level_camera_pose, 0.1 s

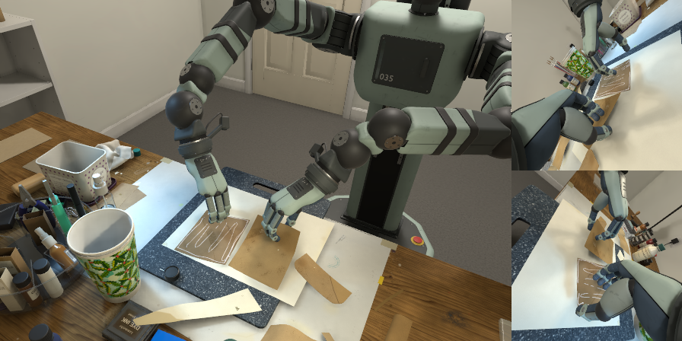R -81 503 545, -6 99 10, 51 12 -85, 50, tips 12 8 105, 18 71 105, 3 71 105, -11 71 102. L 48 505 483, -16 98 -7, 90 18 41, 19, tips 13 -23 105, 18 -55 105, 4 -55 106, -11 -56 102. Camera 1307, 0 60 80, 100 -1 0
R480626386494599510551512415050t500500500i500500500m500500500r500500500 L512626371484598493590518541019t500500500i500500500m500500500r500500500

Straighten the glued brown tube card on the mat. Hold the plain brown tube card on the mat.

R480627386492599512550514415052t500499500i500501500m500501500r500501500 L512627371484598493590518541019t499500500
